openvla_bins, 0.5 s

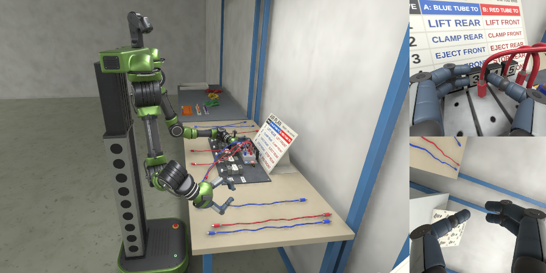R 104 204 832, 94 4 33, 3 -100 2, 23, tips 0 -21 129, 12 20 131, -12 20 130. L 318 50 1636, 97 16 -19, -24 50 -83, 27, tips 0 24 130, 12 -20 130, -12 -20 131. Base. Camera 804, 0 -91 -40

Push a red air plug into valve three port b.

128 128 128 128 128 128 48 128 128 128 128 128 128 128 128 128 124 125 124 102 125 130 47 128 126 128 128 128 128 128 128 128 128 128 128
